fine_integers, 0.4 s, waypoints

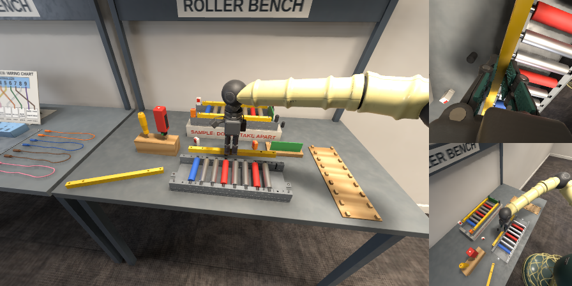R 686 95 93, -1 -1 -100, -99 -14 1, 18. Base. Camera 135 21 542, 77 20 -61, 25 -97 0
68578,9470,9320,23597,-20566,-42,1754,0,0,0

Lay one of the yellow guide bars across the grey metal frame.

67661,9275,8762,23728,-20383,-25,0,-25,2,-4
